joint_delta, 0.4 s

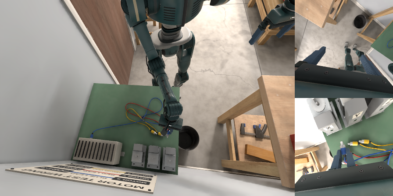R joints 38 -12 5 68 -22 -90 27, 605 -193 74, 27 -15 -95, -47 -88 1, 14. L joints -24 126 38 115 123 -84 43, 374 283 370, 0 0 -100, 0 -100 0, 110. Torso joints 508. Base. Camera 718 -259 838, -41 0 -91, 22 97 -10

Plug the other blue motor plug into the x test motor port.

R542517498391540574446486
